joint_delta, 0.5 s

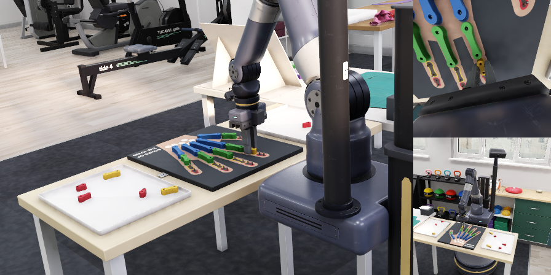R joints 5 33 114 0 33 -15, 389 -28 828, 0 0 -100, 17 -99 0, 14. Torso joints 470. Base. Camera -728 968 1375, 75 -57 -32, -63 -77 -10

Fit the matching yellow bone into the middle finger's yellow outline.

R499491500499509501515 B500500500
